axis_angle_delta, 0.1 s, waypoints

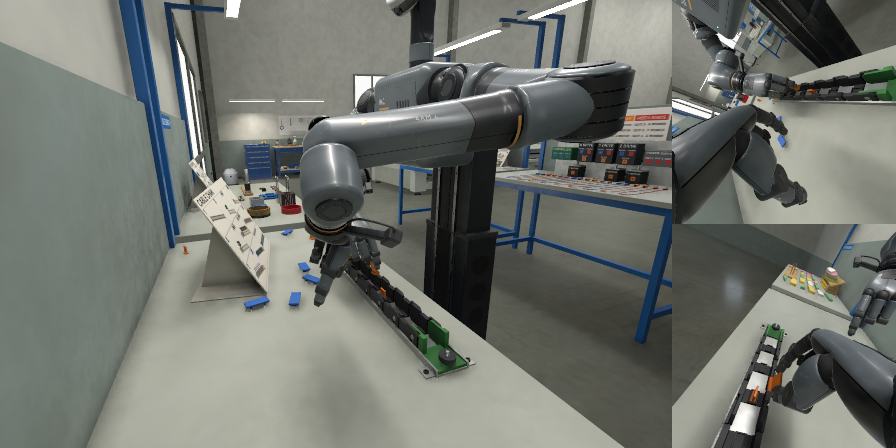R 276 174 110, -26 11 -96, 16 98 7, 7, tips 17 30 123, 25 65 125, 6 44 68, -13 41 60. L 435 346 165, 21 -21 -96, 51 86 -7, 54, tips 17 1 123, 28 -94 125, 6 -44 75, -13 -40 66. Base. Camera 578 838 410, -30 -91 -27, -95 32 -3

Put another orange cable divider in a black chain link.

right position: -1.8 7.2 -2.0; rotation: 0.39 0.46 -0.79 4.0; gripper: 0.4; thumb: 0.0 0.2 0.0; index: 0.0 -0.3 -0.1; middle: 0.0 0.0 0.0; ring: 0.0 0.0 0.0
left position: 0.0 0.0 0.0; rotation: -1.00 0.01 0.06 0.1; gripper: 5.4; thumb: 0.0 0.0 0.0; index: -0.1 0.0 0.0; middle: 0.0 0.0 0.0; ring: 0.0 0.0 0.0
base: 0.0 0.0 0.0
